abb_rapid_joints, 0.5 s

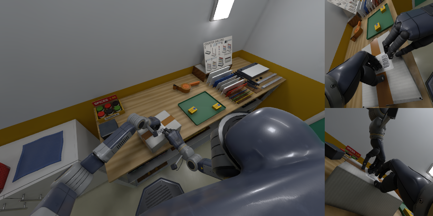R joints -47 -45 14 94 -132 -40 153, 362 -208 125, 75 9 -65, 65 8 76, 12, tips 15 35 123, 24 62 125, 6 63 126, -10 41 66, -21 39 60. L joints -5 44 -68 68 44 -55 -7, 426 -164 119, -2 6 -100, -35 94 6, 21, tips 15 -28 124, 21 -63 124, 4 -64 125, -13 -66 122, -28 -68 109. Torso joints 775. Base. Head -29 51. Camera 96 -38 781, 55 -31 -77, -49 -87 0
T_ROB_R: MoveAbsJ [-47.2,-45.1,14.2,94.5,-132.3,-40.5,153.3], vmax, fine, tool0;
T_ROB_R: g_MoveTo 12.1;
T_ROB_R: Set_thumb [15.2,35.4,123.3];
T_ROB_R: Set_index [23.8,62.4,125.2];
T_ROB_R: Set_middle [6.2,62.5,125.6];
T_ROB_R: Set_ring [-9.8,40.8,65.6];
T_ROB_R: Set_little [-20.9,38.7,59.8];
T_ROB_L: MoveAbsJ [-4.5,44.5,-68.4,67.9,44.4,-55.0,-6.8], vmax, fine, tool0;
T_ROB_L: g_MoveTo 20.8;
T_ROB_L: Set_thumb [15.0,-27.6,124.4];
T_ROB_L: Set_index [21.0,-63.0,124.3];
T_ROB_L: Set_middle [4.3,-63.9,124.6];
T_ROB_L: Set_ring [-12.6,-66.0,121.7];
T_ROB_L: Set_little [-27.8,-68.2,109.0];
Set_torso [775.2];
Set_base [0.0,0.0,0.0];
Set_head [-29.1,50.6];

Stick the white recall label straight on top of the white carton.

T_ROB_R: MoveAbsJ [-45.8,-47.8,13.7,99.0,-131.1,-38.5,151.5], vmax, fine, tool0;
T_ROB_R: g_MoveTo 35.5;
T_ROB_R: Set_thumb [14.6,11.4,126.7];
T_ROB_R: Set_index [23.8,62.5,125.1];
T_ROB_R: Set_middle [6.2,62.6,125.6];
T_ROB_R: Set_ring [-9.8,40.6,65.2];
T_ROB_R: Set_little [-20.6,38.8,59.9];
T_ROB_L: MoveAbsJ [-3.8,50.1,-66.0,60.9,52.6,-55.6,-15.4], vmax, fine, tool0;
T_ROB_L: g_MoveTo 24.9;
T_ROB_L: Set_thumb [15.4,-28.0,124.7];
T_ROB_L: Set_index [21.2,-68.3,126.5];
T_ROB_L: Set_middle [3.3,-67.5,125.5];
T_ROB_L: Set_ring [-12.6,-65.9,121.8];
T_ROB_L: Set_little [-27.8,-68.1,108.9];
Set_base [-0.1,0.1,0.0];
